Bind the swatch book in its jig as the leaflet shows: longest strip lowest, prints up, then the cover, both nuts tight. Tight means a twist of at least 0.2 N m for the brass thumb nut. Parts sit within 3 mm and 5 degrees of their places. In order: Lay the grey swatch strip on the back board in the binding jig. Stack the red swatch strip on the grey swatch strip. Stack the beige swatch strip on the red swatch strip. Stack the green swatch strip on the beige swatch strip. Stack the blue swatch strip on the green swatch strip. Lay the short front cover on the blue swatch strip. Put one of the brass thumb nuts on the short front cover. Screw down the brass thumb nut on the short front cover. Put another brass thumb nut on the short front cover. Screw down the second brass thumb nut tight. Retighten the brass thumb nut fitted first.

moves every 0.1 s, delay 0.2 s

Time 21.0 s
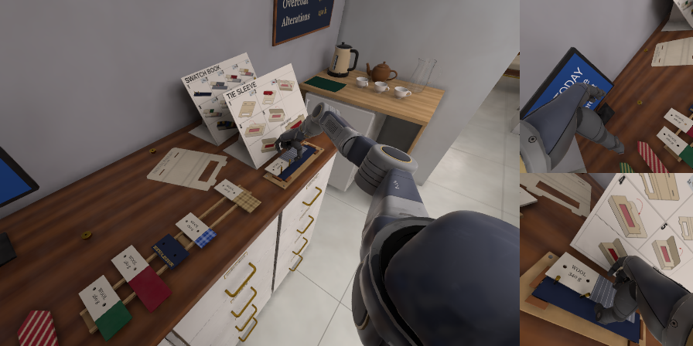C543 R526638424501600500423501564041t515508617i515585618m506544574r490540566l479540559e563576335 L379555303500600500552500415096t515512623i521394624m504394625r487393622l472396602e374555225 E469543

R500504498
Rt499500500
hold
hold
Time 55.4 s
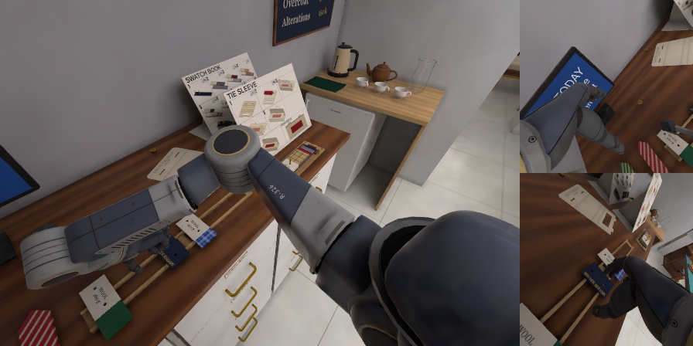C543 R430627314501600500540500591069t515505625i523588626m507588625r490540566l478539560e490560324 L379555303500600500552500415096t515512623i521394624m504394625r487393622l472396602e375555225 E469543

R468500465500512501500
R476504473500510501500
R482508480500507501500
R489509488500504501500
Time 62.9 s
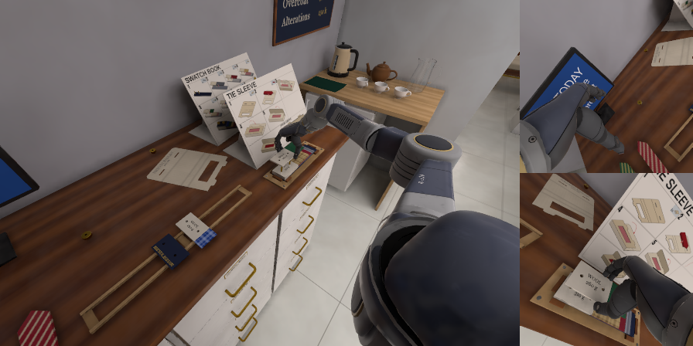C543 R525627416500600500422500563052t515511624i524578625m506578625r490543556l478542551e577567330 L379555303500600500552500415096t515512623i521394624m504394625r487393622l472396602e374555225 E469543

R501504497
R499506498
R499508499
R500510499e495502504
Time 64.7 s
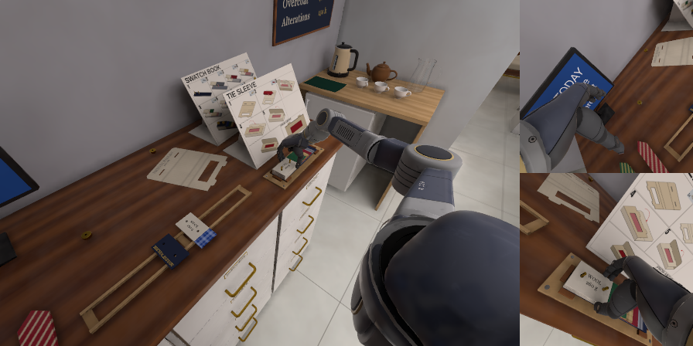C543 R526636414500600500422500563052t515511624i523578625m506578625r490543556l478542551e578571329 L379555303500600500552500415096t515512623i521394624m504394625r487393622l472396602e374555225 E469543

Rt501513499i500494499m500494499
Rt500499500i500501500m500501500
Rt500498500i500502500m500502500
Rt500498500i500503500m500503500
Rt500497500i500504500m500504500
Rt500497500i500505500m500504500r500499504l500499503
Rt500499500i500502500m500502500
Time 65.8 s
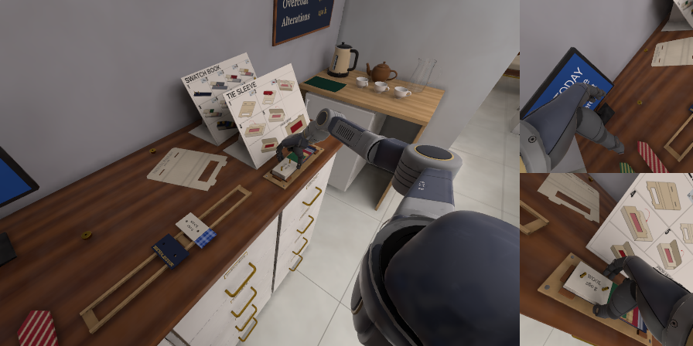C543 R526636414500600500422500563063t515507624i523585625m506585625r490541562l478540556e578571329 L379555303500600500552500415096t515512623i521394624m504394625r487393622l472396602e374555225 E469543

R499479497500501500500t500498500i500503500m500503500r500500502
R493481492500504500500i500504500r500499502
R487488487500507500500m500503500l501500501
R479493480500512499500e506477498
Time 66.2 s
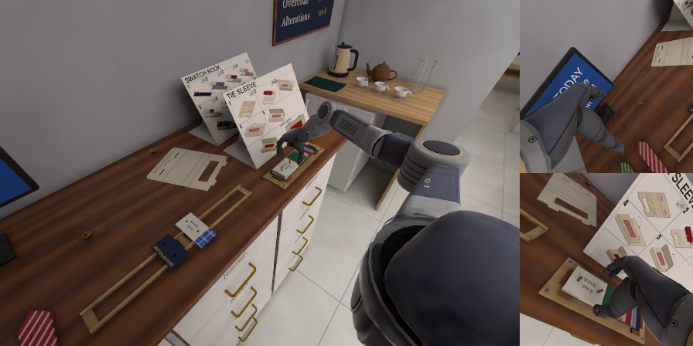C543 R526629413500600500423500564065t514506624i523586625m506587625r490541565l478539559e579568328 L379555303500600500552500415096t515512623i521394624m504394625r487393622l472396602e374555225 E469543

R472497473500517499500e503468499
R469499470500518500500e497463501
R470499470500518501500e488462505
R470500470500518501500e486474506
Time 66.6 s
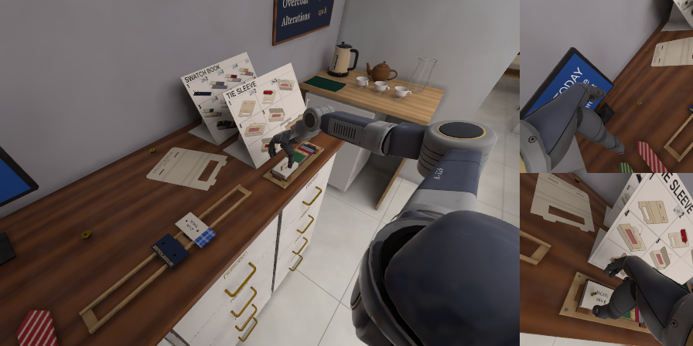C543 R516626404501600500437501578069t514505624i523588625m506589625r490541566l479539559e582558327 L379555303500600500552500415096t515512623i521394624m504394625r487393622l472396602e374555225 E469543

R467500468499520501500e484491509
R465499467499522500500e478496513
R463499465500523500500e469498517
R458499461501526500500e458502521
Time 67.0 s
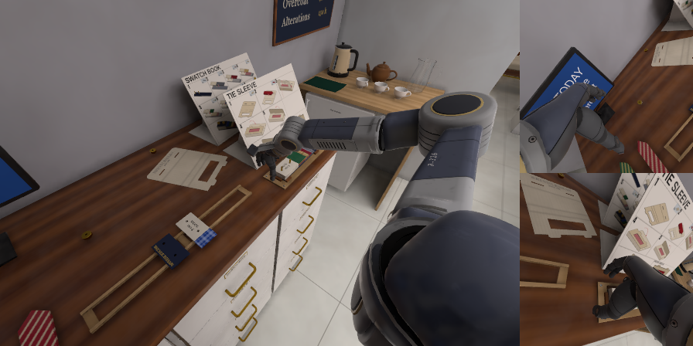C543 R502627391500600499461501592069t514505624i523588625m506589625r490541566l479539559e578547329 L379555304500600500552500415096t515512623i521394624m504394625r487393622l472396602e374555225 E469543

R453499457500528500500e446506523
R451499455500529500500e435508521
R452499455500530500500e429512516
R452500454500530500500e425515509
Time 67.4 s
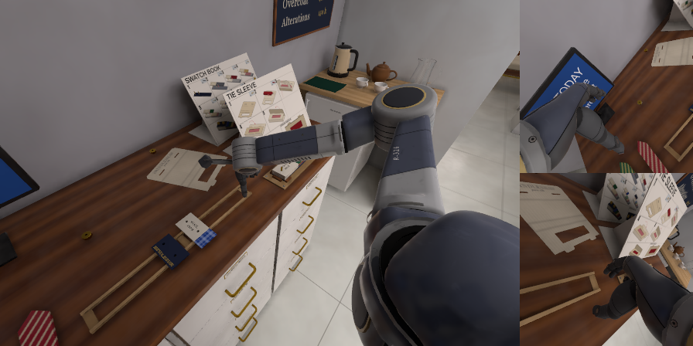C543 R483627374500600500499500600069t514505624i523588625m506589625r490541566l479539559e561547337 L379555304500600500552500415096t515512623i521394624m504394625r487393622l472396602e374555225 E469543

R454501455499529500500e423514500
R459500459499526500500
R465500465499522500500
R473505472499517500500
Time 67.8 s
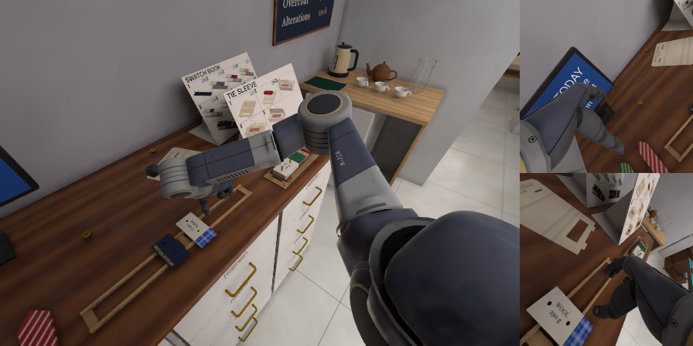C543 R463626354500600501542500591069t514505624i523588625m506589625r490541566l479539559e530551341 L379555303500600500552500415096t515512623i521394624m504394625r487393622l472396602e375555225 E469543

R481509479499512500500
R489510488500507500500e478508492
R495508494500504500500
R499504498
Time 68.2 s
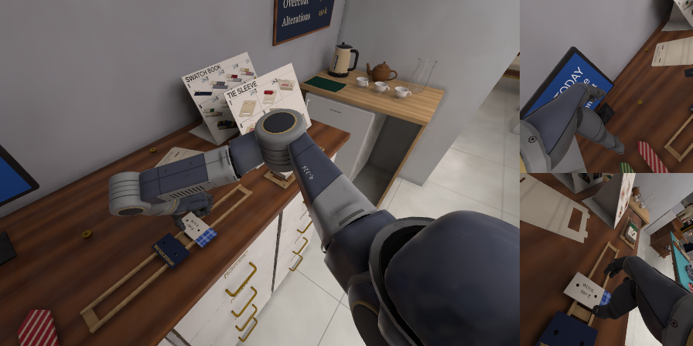C543 R452628344500600500562500579069t514505624i523588625m506589625r490541566l479539559e510558337 L379554303500600500552500415096t515512623i521394624m504394625r487393622l472396602e375555226 E469543

hold
R502500500
hold
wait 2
R502499500
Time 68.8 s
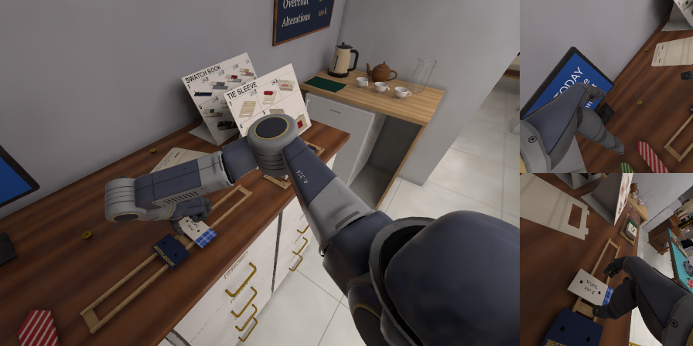C543 R451631343500600500563500577069t514505624i523588625m506589625r490541566l479539559e507560335 L379555303500600500552500415096t515512623i521394624m504394625r487393622l472396602e375555225 E469543

R503499501
hold
R502500500
hold
Rt501501500i500499500m500499500
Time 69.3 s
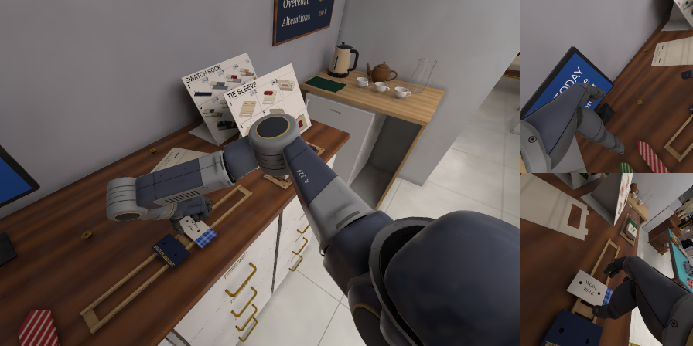C543 R451631343500600500563500577069t514505624i523588625m506589625r490541566l479539559e507560335 L379555303500600500552500415096t515512623i521394624m504394625r487393622l472396602e374555225 E469543

R501501499t501503500i500498500
R502503499t501509500i500495500m500496500r500500498l500500499
R502508499t500503500i500498500m500498500r500499500l500500501
R502513499t500499500r500500501l500500501
R501516499i500501500l500500501
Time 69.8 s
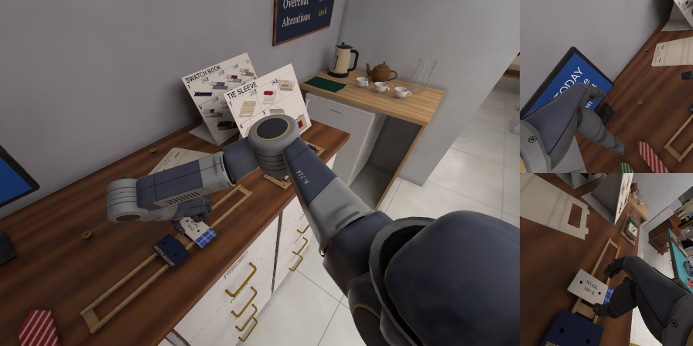C543 R451632343500600500563500577060t516511624i523585625m506586625r490541565l479539559e507560335 L379555303500600500552500415096t515512623i521394624m504394625r487393622l472396602e375555225 E469543

R501516500
R502513500
R502508499t500501500i500499500m500499500
R501504499t500509500i500490500m500491500
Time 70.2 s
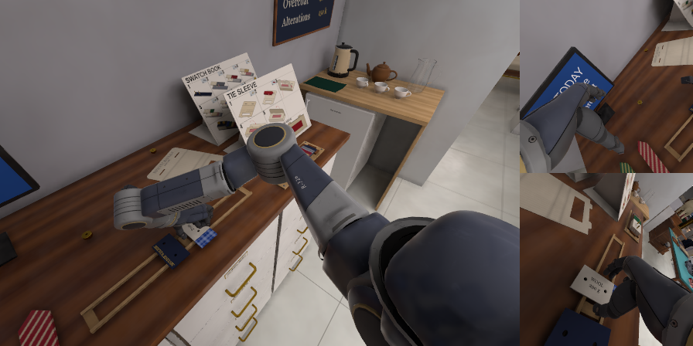C543 R451639343500600500563500577063t515508624i523586625m506586625r490540566l478539560e507564335 L379555303500600500552500415096t515512623i521394624m504394625r487393622l472396602e375555225 E469543

Rt500512500i500488500m500488500
Rt500501500i500499500m500499500
R502500500t501516498i500496499m500497498r500500498l501500498
Rt502530494i499489498m500490497r500500497l501500497
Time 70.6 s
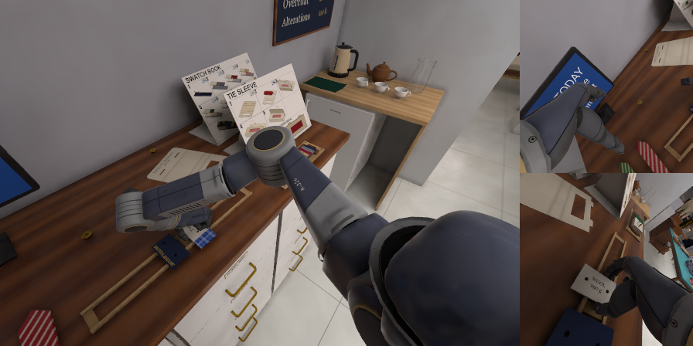C543 R451641343500600500563500577054t515511625i524580626m506580626r490540566l478539560e506566335 L379555303500600500552500415096t515512623i521394624m504394625r487393622l472396602e375555225 E469543

Rt503538491i499483498m500484496
R502497500i498482497r500500497l501500497
R502493500t503538489i498479496m499480495r500500497e499495500
R505485503500498500500l500500498e505488503
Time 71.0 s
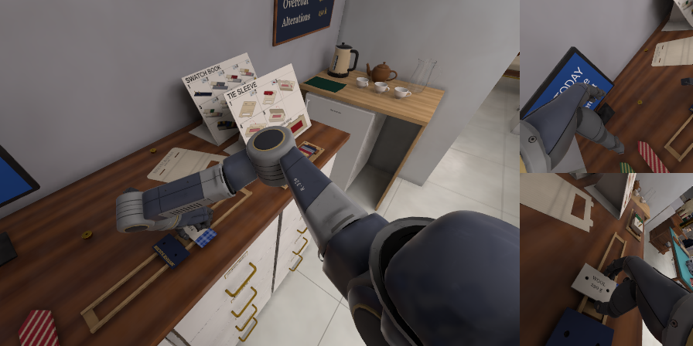C543 R451641343500600500563500577052t515514624i524581625m507581625r490540563l479539557e506566335 L379555303500600500552500415096t515512623i521394624m504394625r487393622l472396602e375555225 E469543

R509476507500495500500r500500497l500500498e511483506
R516472514500491500500e523481510
R522472522500487500500r500501497l500501498e533476511
R530477530500482500500
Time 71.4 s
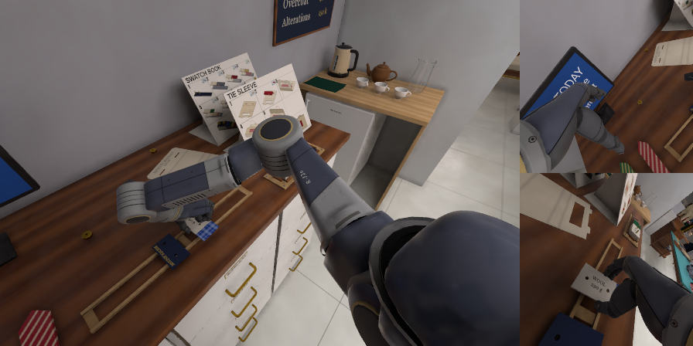C543 R454633345500600500559500581052t515514624i523581625m506581625r490540560l479539554e509561336 L379555303500600500552500415096t515512623i521394624m504394625r487393622l472396602e375555225 E469543

R537486537500477500500
R542492543500474500500t503537490i499479497r500501498l500501498e565483505
R545497545500473500500e569487499
R546499546500472501500e570492492
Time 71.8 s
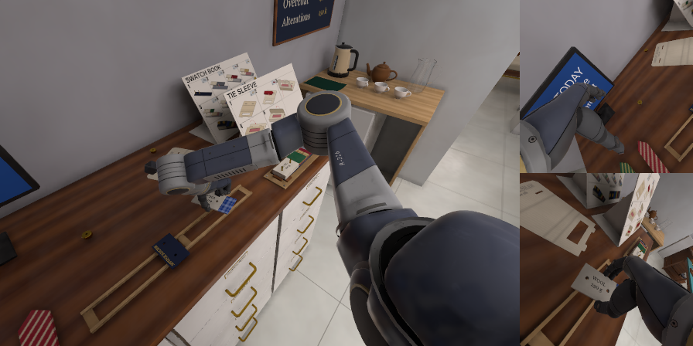C543 R467625360500600500532500595052t515514624i523581625m506581625r490541558l478540553e529552341 L379555303500600500552500415096t515512623i521394624m504394625r487393622l472396602e375555225 E469543

R546500546500471501500t502536490i498480497m500482496r500501499l500501499e565495486
R545499546500471500500e558497482
R545499546500471500500e546499482
R541500542500474501500t503535491i499481497r499501500e533501485
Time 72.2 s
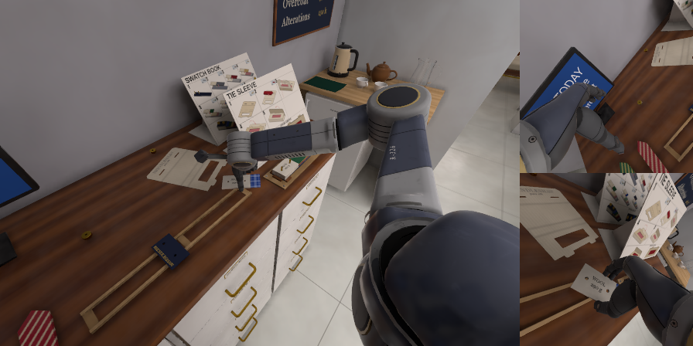C543 R486625380500600499490501599052t515514624i523580626m506581625r490542556l478542551e559547338 L379555303500600500552500415096t515512623i521394624m504394625r487393622l472396602e374555225 E469543

R534499536501478501500e523507489
R530498532501481501500e517518493
R529498531501482501500m499483496e513528496
R529499530500481500500t503534492e506534499
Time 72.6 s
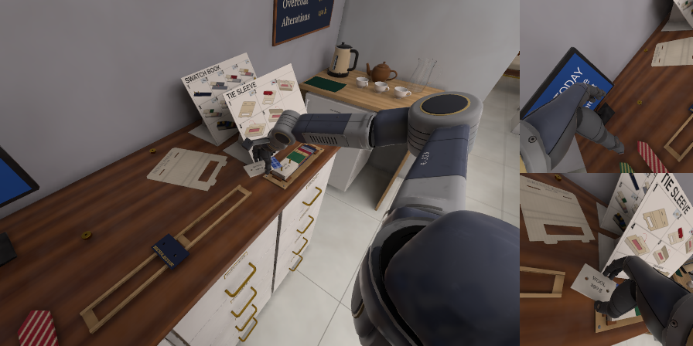C543 R502625398500600500455501589052t515514624i524580626m506581625r490543556l478542550e574547331 L379555303500600500552500415096t515512623i521394624m504394625r487393622l472396602e374555225 E469543

R529500529500481499500e497536503
R527500526501482500500
R522500522501485500500
R515499515501489500500
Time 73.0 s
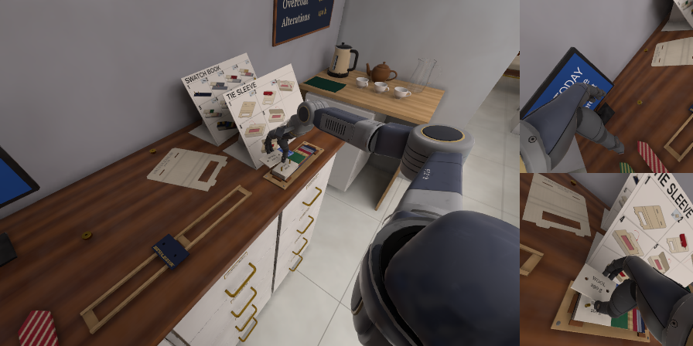C543 R515625412500600499432501574052t515514625i524580626m506581625r489543556l478542550e578561330 L379555303500600500552500415096t515512623i521394624m504394625r487393622l472396602e374555225 E469543

R509499508501493500500
hold
R501499499
hold
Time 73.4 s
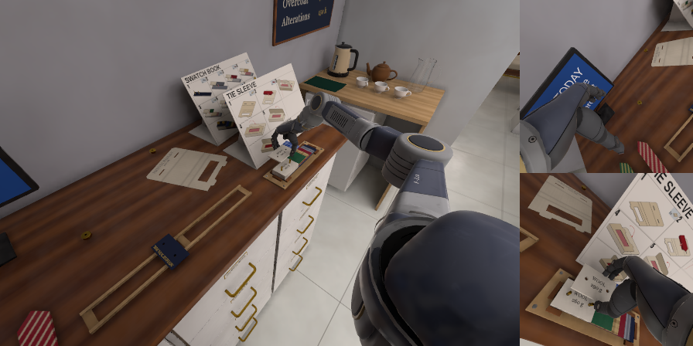C543 R521625418499600500423500563052t515513625i524580626m506580625r489543556l478542550e573567332 L379555303500600500552500415096t515512623i521394624m504394625r487393622l472396602e374555225 E469543

Rt503535491
R500499499
hold
R501499497t504536490i498481496m500482495
R502500495
R505502491
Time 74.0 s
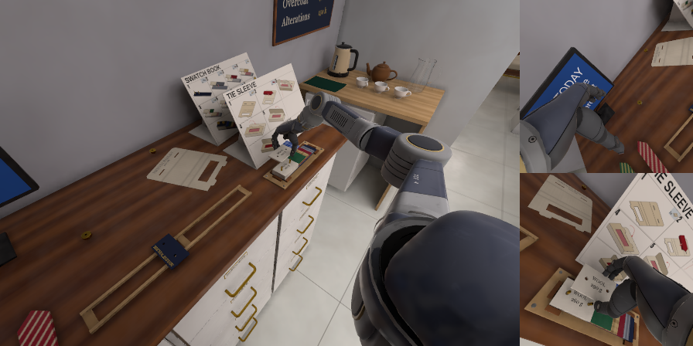C543 R521625418500600500423500563052t515513624i524580626m506581625r489543556l478542550e573568332 L379555303500600500552500415096t515512623i521394624m504394625r487393622l472396602e374555225 E469543

R507505486
R508506485
R507506487500501500500e510500494
R505506491
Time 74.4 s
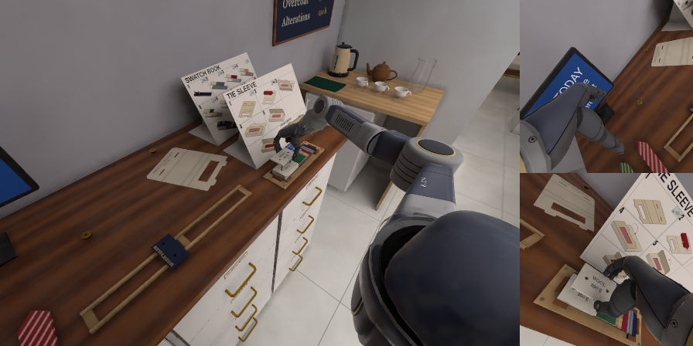C543 R523627414500600500423500563052t516514624i523580625m506580625r489543556l478542550e577568330 L379555303500600500552500415096t515512623i521394624m504394625r487393622l472396602e374555225 E469543

R502504495
R501504497
R500506498
R500508499
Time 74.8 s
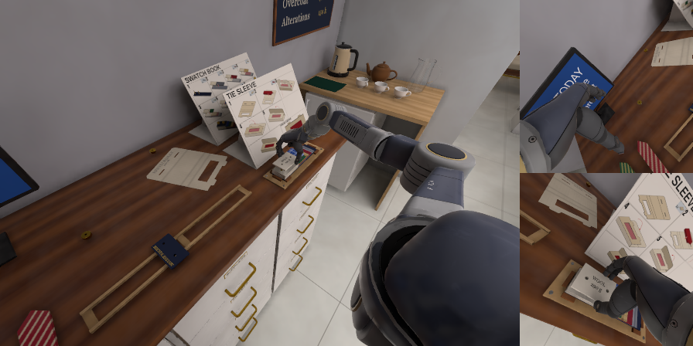C543 R525629412500600500423500564052t516514624i523580625m506580625r489543556l478542550e581569328 L379555303500600500552500415096t515512623i521394624m504394625r487393622l472396602e374555225 E469543

R500509499
R500507499
R500505498t502537490
R500503498
